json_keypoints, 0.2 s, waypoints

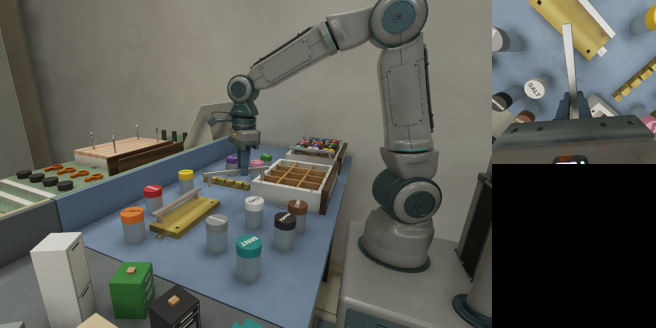R 468 42 126, 0 0 -100, 72 -70 0, 13. Base. Camera 181 673 363, 38 -87 -30, -91 -41 2
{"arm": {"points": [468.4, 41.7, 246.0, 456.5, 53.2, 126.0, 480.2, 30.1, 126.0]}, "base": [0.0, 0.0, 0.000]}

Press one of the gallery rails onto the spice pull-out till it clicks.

{"arm": {"points": [424.4, -0.2, 246.1, 419.2, 8.7, 126.1, 428.7, -8.9, 126.1]}}
